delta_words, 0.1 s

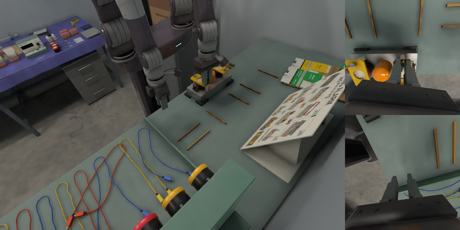R -112 518 514, 0 100 0, 53 0 -85, 27. L 92 505 629, 1 100 0, -89 1 -46, 13. Base. Camera 618, -10 75 65, 99 13 0

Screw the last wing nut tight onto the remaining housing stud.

R right 0 tipaway 0 L left 1 down 1 tipaway 0 open 25 B500500500
